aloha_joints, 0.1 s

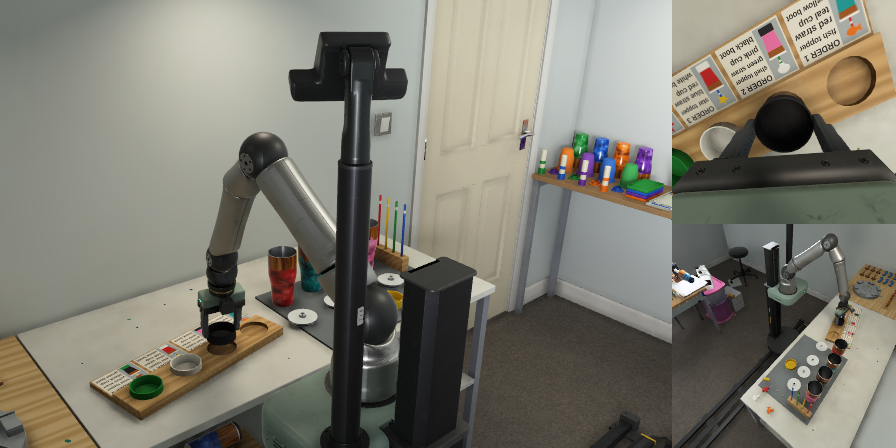R joints -13 40 -10 113 11 20 6, 539 38 83, 14 -3 -99, -18 -98 0, 75. Torso joints 587. Base. Camera -763 798 986, 70 -61 -38, -65 -76 2
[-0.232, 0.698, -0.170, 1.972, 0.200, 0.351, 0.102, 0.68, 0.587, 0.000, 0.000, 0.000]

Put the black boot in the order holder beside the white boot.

[-0.226, 0.719, -0.163, 1.968, 0.203, 0.334, 0.099, 0.62, 0.587, 0.000, 0.000, 0.000]
